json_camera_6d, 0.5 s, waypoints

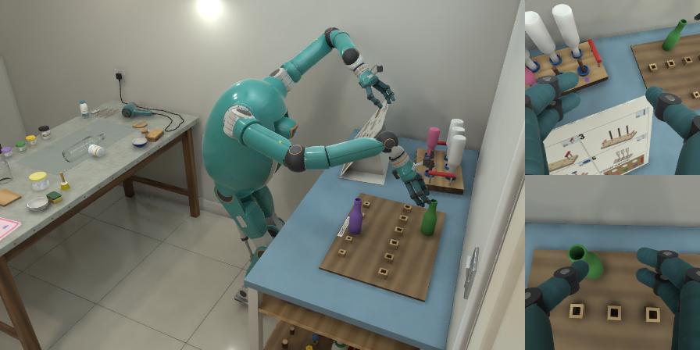R 551 73 1517, 60 78 19, -37 48 -80, 47, tips 0 -32 146, 12 31 147, -12 32 147. L 500 -298 1830, 57 81 -11, -67 38 -63, 66, tips 0 42 145, 12 -41 147, -12 -40 146. Base. Camera 1037, -1 -86 -51
{"right": {"position": [0.551, 0.073, 1.517], "rotation": [0.710, -0.410, -0.572, -0.369, 0.476, -0.798], "gripper": 0.047, "thumb": [0.000, -0.032, 0.146], "index": [0.012, 0.031, 0.147], "middle": [-0.012, 0.032, 0.147]}, "left": {"position": [0.500, -0.298, 1.830], "rotation": [0.472, -0.434, -0.768, -0.674, 0.384, -0.631], "gripper": 0.066, "thumb": [0.000, 0.042, 0.145], "index": [0.012, -0.041, 0.147], "middle": [-0.012, -0.040, 0.146]}, "base": [0.000, 0.000, 0.000]}

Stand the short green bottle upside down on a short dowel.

{"right": {"position": [0.551, 0.073, 1.517], "rotation": [0.710, -0.411, -0.572, -0.368, 0.476, -0.799], "gripper": 0.047, "thumb": [0.000, -0.032, 0.146], "index": [0.012, 0.032, 0.146], "middle": [-0.012, 0.032, 0.147]}, "left": {"position": [0.500, -0.298, 1.830], "rotation": [0.473, -0.433, -0.767, -0.673, 0.384, -0.632], "gripper": 0.066, "thumb": [0.000, 0.043, 0.145], "index": [0.012, -0.041, 0.147], "middle": [-0.012, -0.041, 0.146]}, "base": [0.004, -0.029, 0.097]}
